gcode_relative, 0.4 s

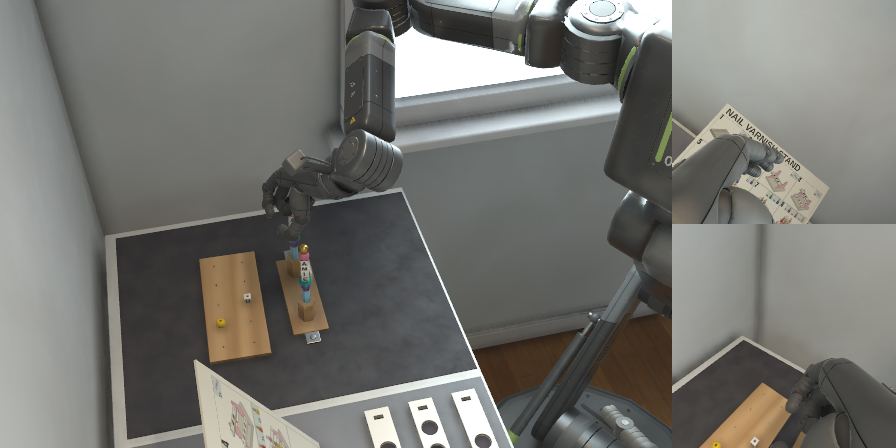R 412 -468 204, 46 -11 -88, -27 -96 -2, 16, tips 17 25 106, 17 69 108, 6 44 74, -10 40 66, -22 39 60. L 510 105 387, -5 -98 -17, -100 5 1, 96, tips 15 12 123, 21 -106 124, 4 -106 125, -13 -107 122, -28 -104 102. Base. Camera 944 234 1088, -48 -51 -71, -73 69 0

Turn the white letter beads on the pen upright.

T1 G91 G1 X-16.9 Y31.4 Z-2.8 A-3.2 B-8.0 C5.9 S16.2
T2 G91 G1 X-0.3 Y0.2 Z0.1
